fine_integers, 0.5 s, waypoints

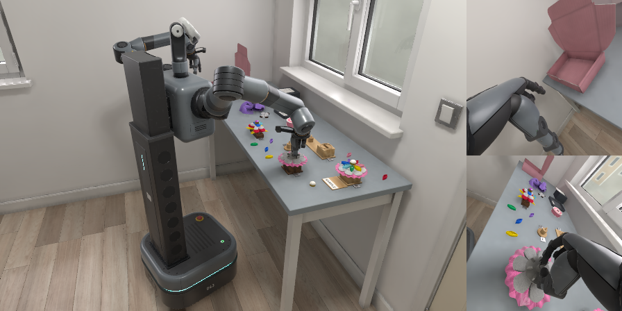R 341 -405 78, -1 0 -100, 74 67 -1, 0, tips 18 34 108, 25 57 109, 6 44 68, -13 42 60. L 400 482 219, 1 0 -100, -64 -77 0, 71, tips 17 13 122, 29 -105 124, 6 -44 75, -13 -40 67. Base. Camera -576 -1232 757, 51 71 -49, 81 -59 -1
34084,-40542,7763,-12665,-28679,54,0,1772,3445,10773,2481,5673,10917,560,4393,6783,-1336,4163,6048,39994,48167,21873,29527,-10687,105,7086,1683,1295,12185,2896,-10494,12351,560,-4389,7510,-1308,-4008,6704,0,0,0

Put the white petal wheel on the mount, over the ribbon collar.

34125,-40538,7500,-12674,-28682,49,0,1766,3811,10566,2481,5420,10770,560,4394,6737,-1352,4170,6000,40000,48183,21862,29525,-10687,104,7128,1684,1264,12196,2906,-10498,12349,560,-4391,7530,-1290,-3968,6709,-2,0,-1
